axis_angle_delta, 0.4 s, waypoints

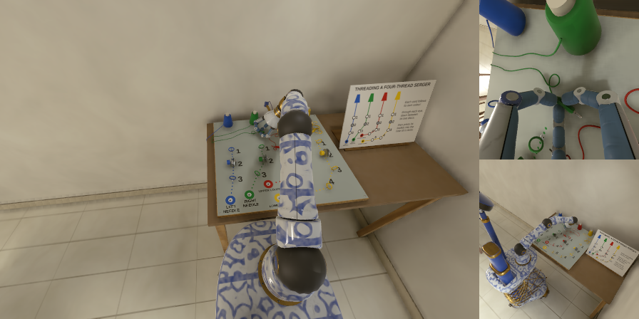R 692 -42 799, 14 51 -85, -16 -83 -53, 9, tips 0 -12 131, 12 6 132, -11 6 133. Base. Head -7 51. Camera 15 142 1431, 62 -7 -78, -11 -99 0

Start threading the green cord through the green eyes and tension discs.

position: -0.1 -0.2 1.5; rotation: -0.32 -0.52 0.79 15.9; gripper: 0.6; thumb: 0.0 0.0 0.0; index: -0.3 -0.1 -0.1; middle: 0.3 0.0 -0.2
base: 0.0 0.0 0.0
